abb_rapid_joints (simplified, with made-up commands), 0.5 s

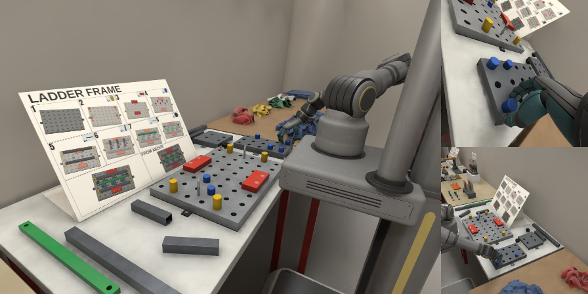R joints 122 72 63 108 -36 44 -80, 276 -298 15, 0 0 -100, 87 50 0, 34, tips 12 16 104, 20 63 105, 5 63 105. Torso joints 591. Base. Camera 35 748 388, 46 -81 -37, -86 -51 3
MoveAbsJ [122.1,71.9,63.2,107.6,-35.7,43.8,-79.7], v10, fine, tool0;
g_MoveTo 34.3;
Set_thumb [12.4,15.9,104.3];
Set_index [19.9,62.6,105.2];
Set_middle [5.2,63.1,104.9];
Set_torso [591.4];
Set_base [0.0,0.0,0.0];

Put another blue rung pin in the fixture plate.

MoveAbsJ [122.1,71.9,63.2,107.7,-35.7,43.8,-79.7], v10, fine, tool0;
g_MoveTo 5.1;
Set_thumb [13.3,29.2,102.9];
Set_index [19.3,53.5,104.9];
Set_middle [5.2,55.5,104.3];
Set_base [0.2,0.2,0.0];
